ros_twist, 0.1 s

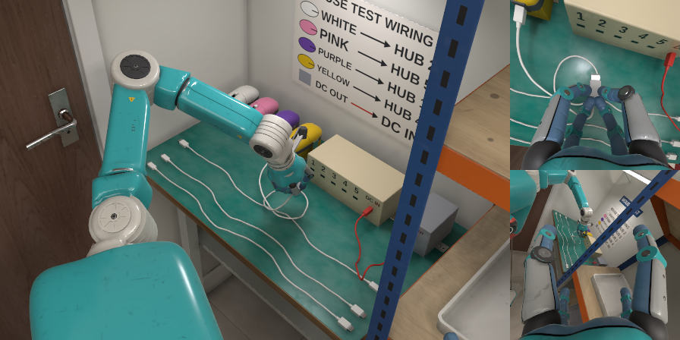R 338 -195 380, 20 97 -15, 97 -21 -9, 126, tips 0 -73 123, 72 0 123, 0 72 123, -72 0 123. L 453 421 89, 36 14 -92, 93 -17 33, 9, tips 0 14 122, 16 0 124, 0 -8 122, -7 0 123. Base. Camera 31 -413 1011, 26 68 -68, 93 -36 0

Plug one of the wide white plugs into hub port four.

right_twist: {linear: {x: 0.000, y: 0.000, z: 0.000}, angular: {x: 0.00, y: 0.00, z: 0.00}}
right_gripper: {position: 0.126}
right_thumb: {thumb_x: 0.000, thumb_y: 0.000, thumb_z: 0.000}
right_index: {index_x: 0.000, index_y: 0.000, index_z: 0.000}
right_middle: {middle_x: 0.000, middle_y: 0.000, middle_z: 0.000}
right_ring: {ring_x: 0.000, ring_y: 0.000, ring_z: 0.000}
left_twist: {linear: {x: 0.099, y: -0.109, z: -0.075}, angular: {x: 0.25, y: 0.08, z: -0.57}}
left_gripper: {position: 0.000}
left_thumb: {thumb_x: 0.000, thumb_y: -0.007, thumb_z: -0.010}
left_index: {index_x: -0.009, index_y: 0.000, index_z: -0.014}
left_middle: {middle_x: 0.000, middle_y: 0.007, middle_z: -0.015}
left_ring: {ring_x: 0.007, ring_y: 0.000, ring_z: -0.011}
cmd_vel: {linear: {x: 0.000, y: 0.000}, angular: {z: 0.00}}
